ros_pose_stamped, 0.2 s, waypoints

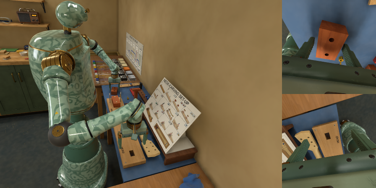R 378 -425 1059, 0 0 -100, -98 -18 0, 110. L 261 395 895, -1 -21 -98, 100 -7 0, 73. Base. Camera 315 -943 1656, 13 85 -51, 99 -11 8
right_pose: {position: {x: 0.3777, y: -0.4247, z: 1.0592}, orientation: {x: 0.767, y: -0.642, z: 0.000, w: 0.003}}
right_gripper: {position: 0.1100}
left_pose: {position: {x: 0.2609, y: 0.3949, z: 0.8950}, orientation: {x: 0.726, y: 0.680, z: -0.075, w: 0.073}}
left_gripper: {position: 0.0725}
base: {forward: 0.0000, left: 0.0000, turn_left: 0.000}

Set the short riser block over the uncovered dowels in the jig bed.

right_pose: {position: {x: 0.3779, y: -0.4248, z: 1.0591}, orientation: {x: 0.767, y: -0.642, z: 0.000, w: 0.003}}
left_pose: {position: {x: 0.2611, y: 0.3948, z: 0.8930}, orientation: {x: 0.726, y: 0.680, z: -0.075, w: 0.073}}
left_gripper: {position: 0.0325}
